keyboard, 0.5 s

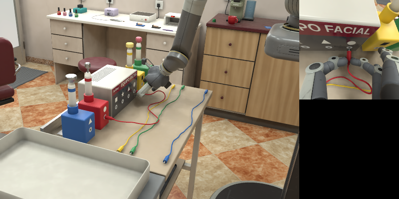R -9 604 1373, -53 77 37, 44 -13 89, 6, tips 0 -16 158, 30 94 177, 0 13 161, -30 93 177. Camera 651, 2 42 91, 100 -5 0

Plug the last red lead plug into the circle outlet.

> a6 w5 e1 x6 thumb 0 1 -1 index 0 1 -1 middle 0 -2 -1 ring 0 1 -1
